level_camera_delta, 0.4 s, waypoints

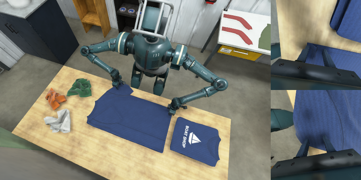R -192 1122 637, 2 100 0, -35 0 -94, 47. L 276 1122 375, -1 100 0, -36 0 -93, 45. Base. Camera 1936, -2 88 47, 100 3 0

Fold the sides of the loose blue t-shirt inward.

R498502494500500500483 L498503495501500500483 B500500500
